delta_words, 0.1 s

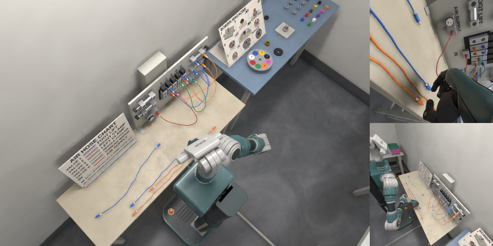R 147 1662 547, 37 84 40, -67 -5 74, 9, tips 17 30 106, 18 64 108, 6 43 74, -10 40 66, -21 39 59. Base. Camera 1702, 4 92 39, 100 -4 0

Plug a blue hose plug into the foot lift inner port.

R left 3 down 3 near 14 ccw 4 tipright 3 open 1t500500500i500500500m500500500r500500500l500500500 B500500500
